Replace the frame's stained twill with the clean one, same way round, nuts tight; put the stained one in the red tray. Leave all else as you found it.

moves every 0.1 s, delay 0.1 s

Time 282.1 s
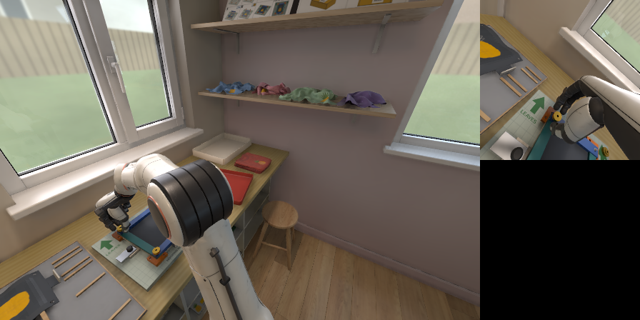C529 R381643378500600499410501544030t521541676i534592678m509592678r486557594l469555585e482543301

R500498499501519500500
R501498499501520500500
R500498499501519500500
R500498499501520499500
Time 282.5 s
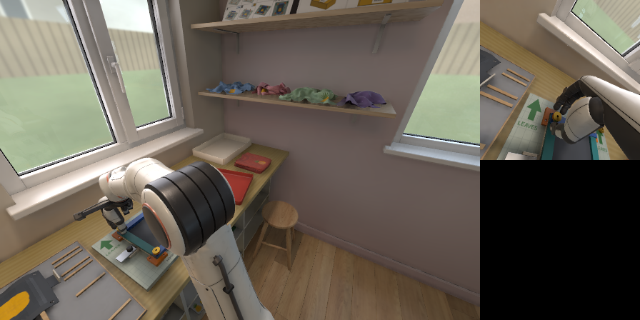C529 R381643378499600499428500569030t521541676i534592678m509592678r486557594l469555585e482542297

R501499499501521499500
R501499499501522499500
R501499499501522499500
R500499500501524499500
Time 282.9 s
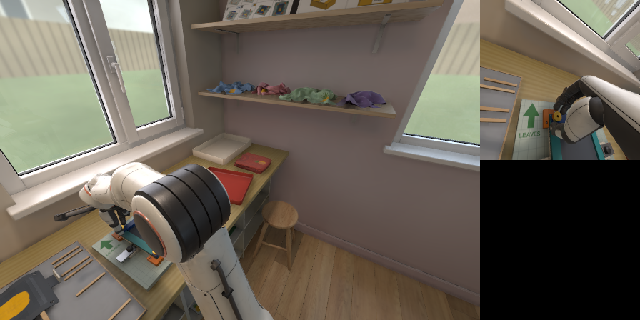C529 R381643377500600499454501589030t521541676i534592678m509592678r486557594l469555585e479542296

R500498500501532499500
R501499500501540499500
R500499500501543499500
R500500500501544499500
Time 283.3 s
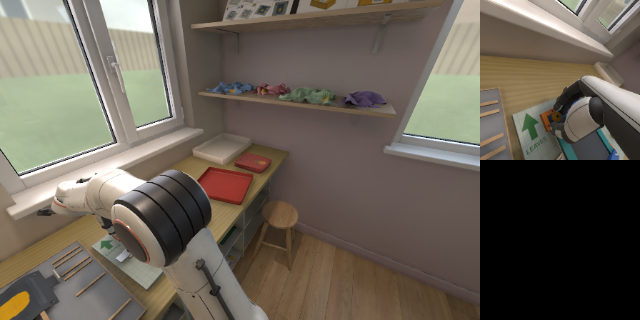C529 R381643378499600500504500600030t521541676i534592678m509592678r486557594l469555585e469547297

R501500500500544498500
R501500500500543498500
R501500500500541499500
R501500499500536499500
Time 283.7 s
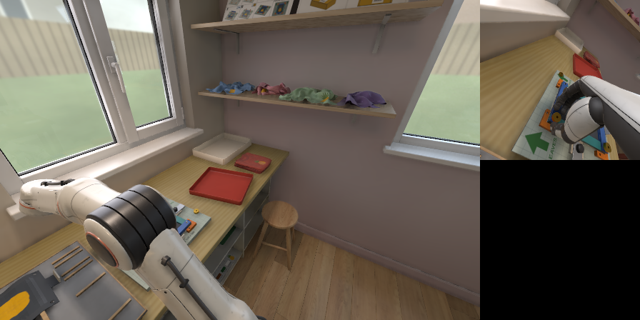C529 R381643378499600501564500577030t521541676i534592678m509592678r486557594l469555585e452560304

R501500500499532499500
R502500501499530499500
R502500500499522499500
R501501499499510500500
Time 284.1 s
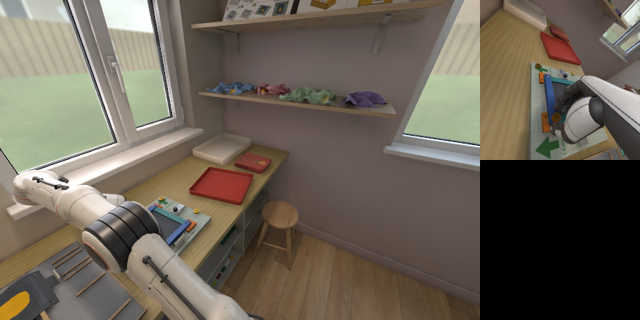C529 R381643378500600501591500542030t521541676i534592678m509592678r486557594l469555585e444573310

hold
hold
Rt500503500i500497500m500497500
Rt500509500i500492500m500495500
